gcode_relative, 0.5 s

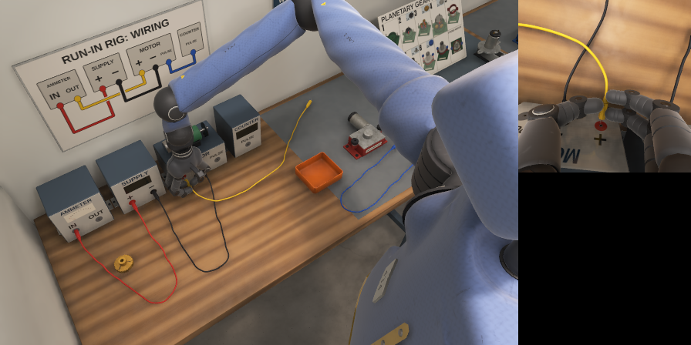R 725 -444 36, 5 -3 -100, 55 84 0, 2, tips 0 -13 158, 15 11 160, -15 11 160. Base. Camera 241 258 1142, 21 -58 -79, -95 -30 -3

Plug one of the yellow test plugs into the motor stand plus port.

G91 G1 X8.3 Y-7.0 Z-0.2 A0.1 B0.1 C0.0 S0.0
